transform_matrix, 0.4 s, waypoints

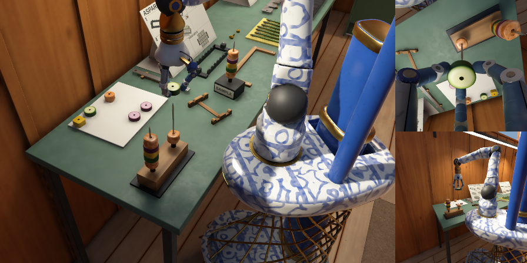R 346 -138 1082, 0 -1 -100, 99 -16 0, 38, tips 0 -27 146, 24 14 146, -23 13 146. Base. Camera 518 673 1676, -22 -70 -68, -96 27 3
matrix: 0.157 0.988 -0.004 0.346 0.988 -0.157 -0.007 -0.138 -0.008 -0.003 -1.000 1.082; gripper: 0.038; thumb: 0.000 -0.027 0.146; index: 0.024 0.014 0.146; middle: -0.023 0.013 0.146
base: 0.000 0.000 0.000

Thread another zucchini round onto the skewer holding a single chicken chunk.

matrix: 0.157 0.988 -0.003 0.345 0.988 -0.157 -0.007 -0.136 -0.008 -0.002 -1.000 1.024; gripper: 0.023; thumb: 0.000 -0.018 0.142; index: 0.012 0.007 0.142; middle: -0.011 0.007 0.141
